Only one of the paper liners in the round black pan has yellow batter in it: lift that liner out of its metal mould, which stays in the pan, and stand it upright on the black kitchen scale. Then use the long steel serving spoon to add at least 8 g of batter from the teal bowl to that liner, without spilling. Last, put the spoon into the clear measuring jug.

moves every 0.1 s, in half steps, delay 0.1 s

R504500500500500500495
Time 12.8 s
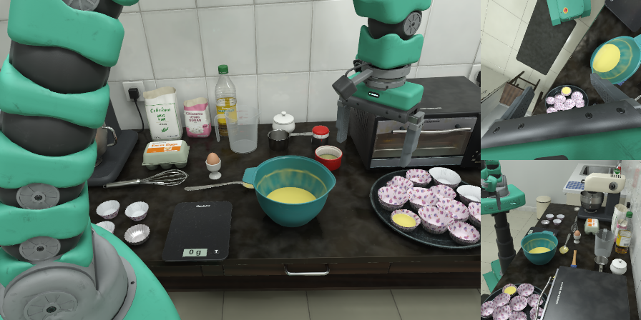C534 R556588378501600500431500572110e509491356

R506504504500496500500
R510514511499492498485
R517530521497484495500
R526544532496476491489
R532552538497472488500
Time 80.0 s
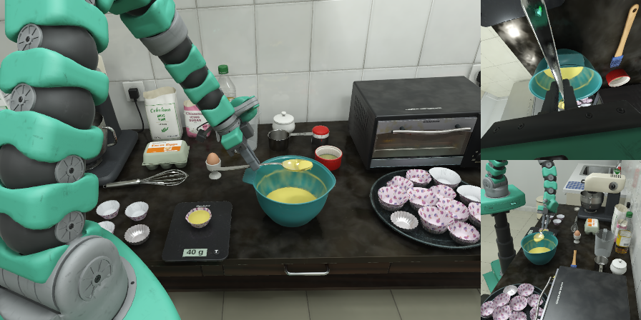C534 R505633434547588494503506600011e455522417

hold
hold
R503500501
hold
hold
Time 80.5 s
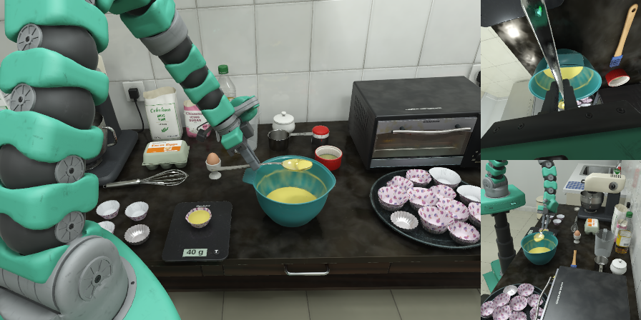C534 R505633435547588494503505600011e455522417

hold
hold
hold
hold
hold
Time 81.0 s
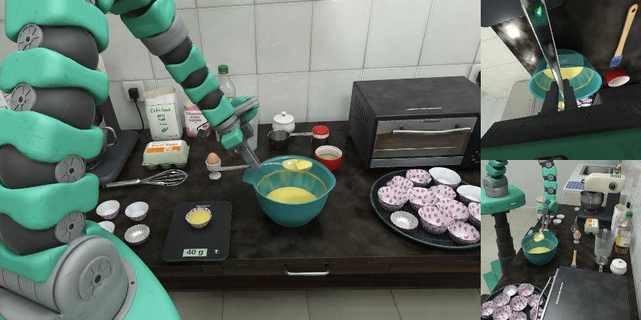C534 R505633435547588494503505600011e455522417

hold
hold
hold
hold
R493498499
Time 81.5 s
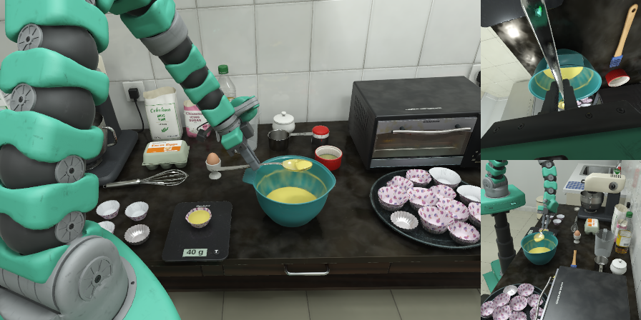C534 R505633435547588494503505600011e455522417

R479498497500502500500
R459498498
R443498497500502500500
R429496495500504500500
R418496495498506501500
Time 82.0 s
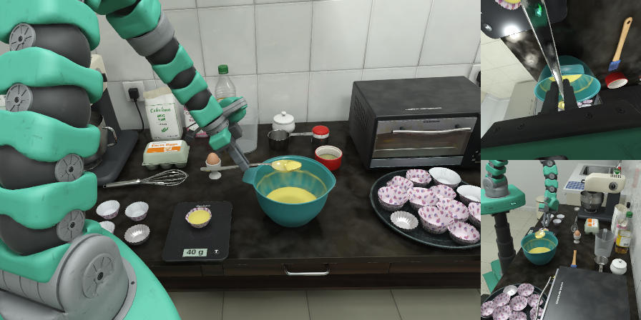C534 R494633434547588494505504600011e443521417

R413498495498506501500
R411498495498504501500
R410498493498504501500
R410500493498506501500e433498499
R412504494498506501500
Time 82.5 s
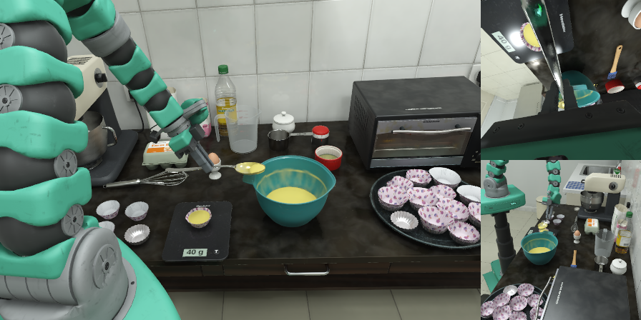C534 R471632433547588492509504600011e426520416

R414508493499504503500
R417514489499506503500
R420520486499506503500
R422524487498506505500
R427524487499506507500
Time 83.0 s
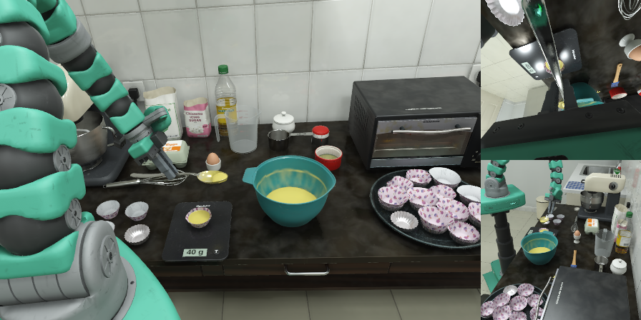C534 R447635430546588490514504599011e408522414

R441518489501504515500
R461512492503502525500
R483506497505502533500
R496502500506502535500
R504496498506500535500
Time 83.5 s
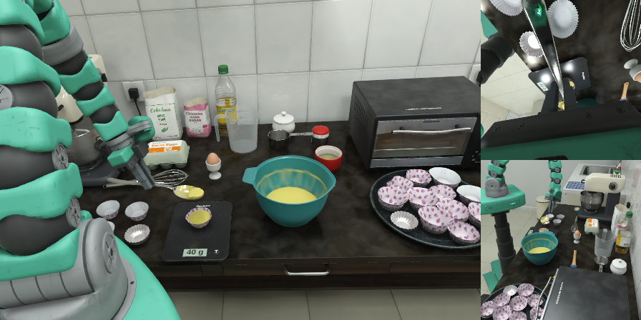C534 R433640428530595490516505599011e411521413

R509488496506500535500
R513478498507500537500
R515472499507500537500
R518470496506500535500
R520472495506500535500e642506453
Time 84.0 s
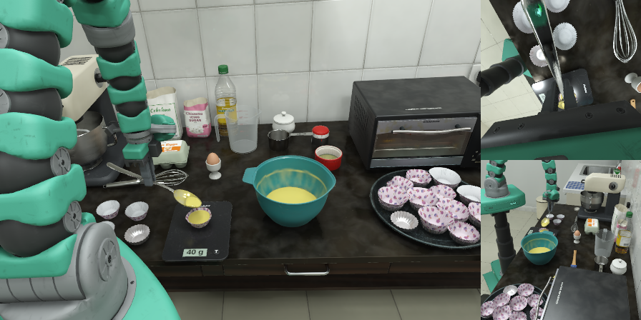C534 R435636427496600497514504599011e445514408

R524474495506500535500
R528474498506502535500
R530474497506502535500
R533472495506500535500
R536472496508500534500
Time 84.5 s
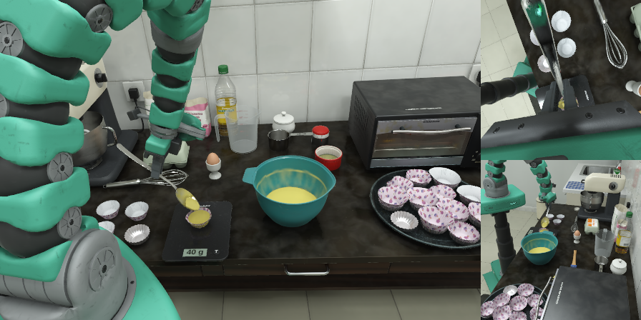C534 R441629426464593502514503599011e483520392

R535476494506500535500
R536480491506498535500e564552449
R539484492506500530500
R529488495502500523500
R519492498502500517500e519518498
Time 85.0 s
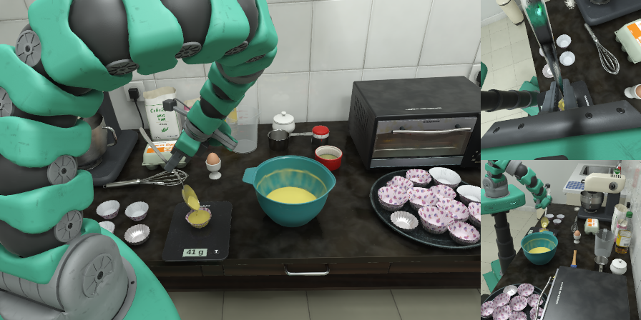C534 R451623424434575508513500599011e507536372

R511496499
hold
hold
hold
hold
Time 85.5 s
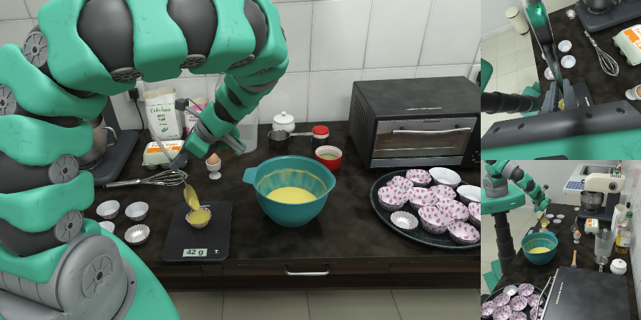C534 R453622424431572509513501599011e508536373

hold
R502498499501500502500
hold
hold
hold
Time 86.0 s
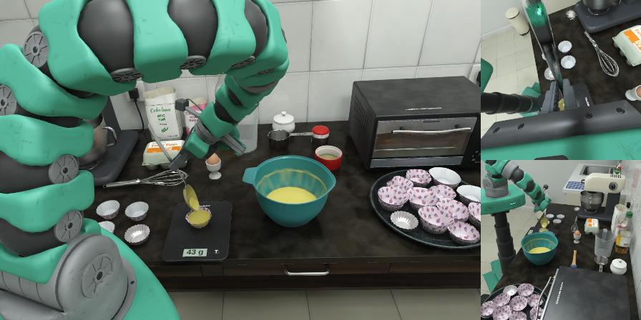C534 R453622424430571509513500599011e508536372

hold
hold
hold
hold
hold
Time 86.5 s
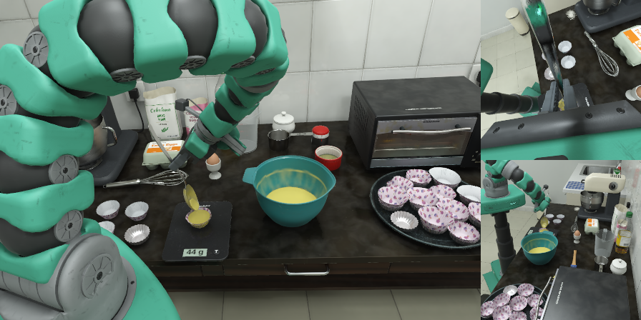C534 R453622424430571509513500599011e508536372

hold
hold
hold
hold
hold
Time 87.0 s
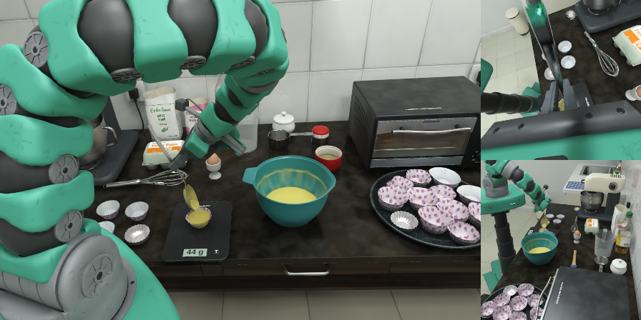C534 R453622424430571509513500599011e508536372

hold
hold
hold
hold
hold
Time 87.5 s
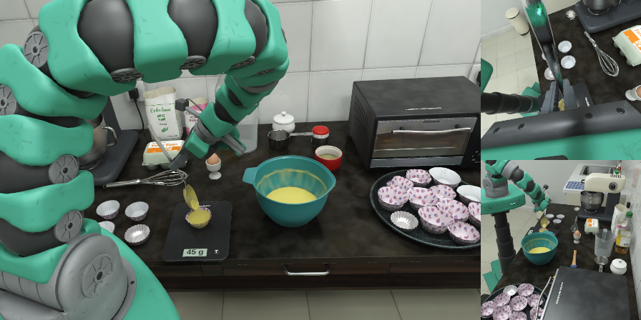C534 R453622424430571509513500599011e508536372

hold
hold
hold
hold
hold
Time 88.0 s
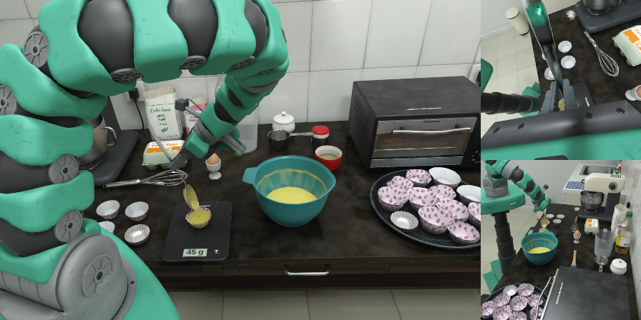C534 R453622424430571509513500599011e508536372

hold
hold
hold
hold
hold
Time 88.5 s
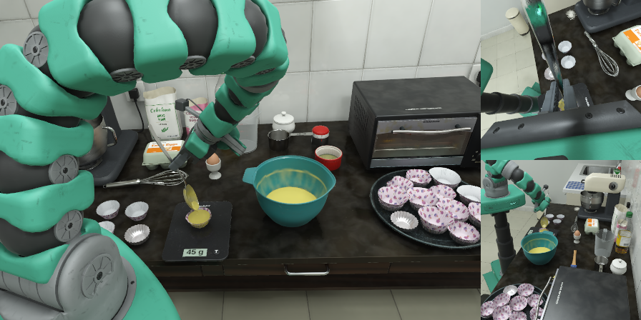C534 R453622424430571509513500599011e508536372

hold
hold
hold
hold
hold
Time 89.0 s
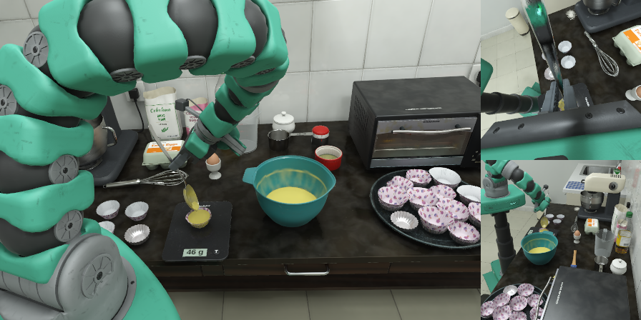C534 R453622424430571509513500599011e508536372

hold
hold
hold
hold
hold
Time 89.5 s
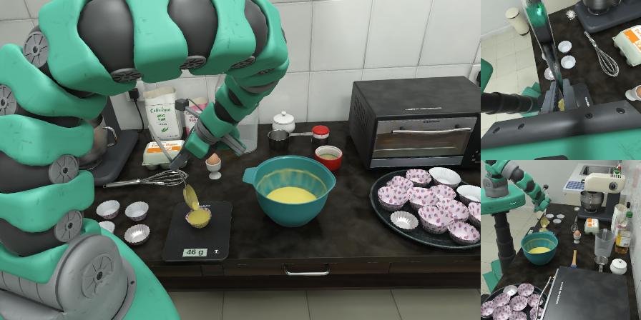C534 R453622424430571509513500599011e508536372

hold
hold
R495500503499500494500
R487504504497500486500
R475508503495498476500e449442556
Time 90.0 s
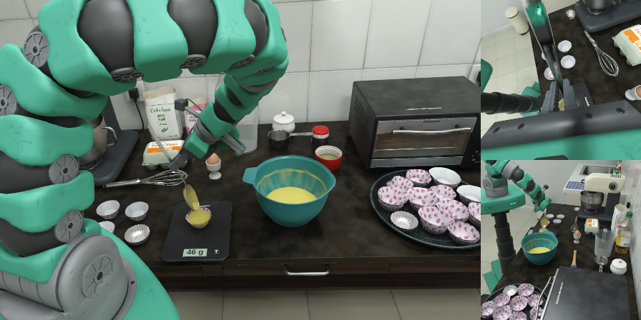C534 R452623424432572509513500599011e508535373

R473514504494500470500e429432570
R470518503493500468500
R471518505493500468500
R474520506493502468500
R473522504495502467500
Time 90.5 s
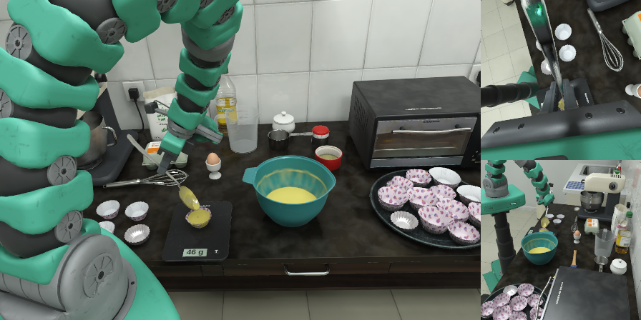C534 R443628426457590503513503599011e483518393

R475522503495500467500
R478522506495500467500
R483520506493500468500
R485518505493500468500
R486514503495500467500
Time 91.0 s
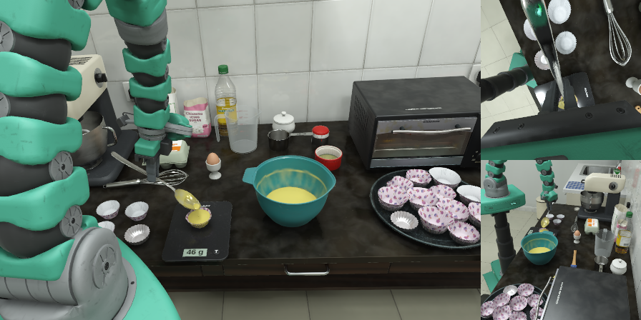C534 R436634427487599498514504599011e448513407

R489514501495500467500
R494514501493498468500
R495516503493498468500
R496516502495500467500
R498514501496500469500
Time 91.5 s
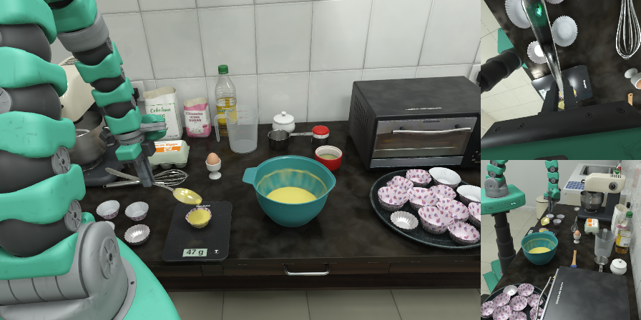C534 R433639428515599492515505599011e420517412

R500512500495500476500
R502510499496500482500
hold
hold
R504496500500500500500
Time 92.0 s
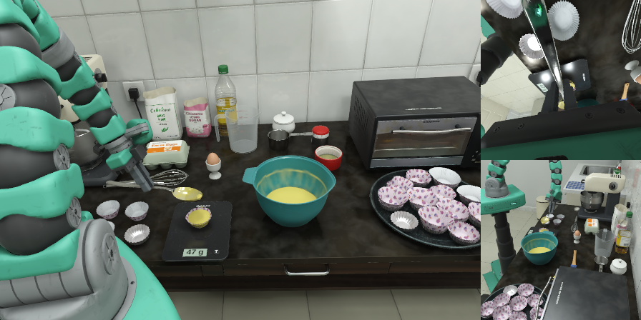C534 R432642428535593489516505599011e400525412

hold
hold
R503490510
R503482521499498498500
R506470535501494497500
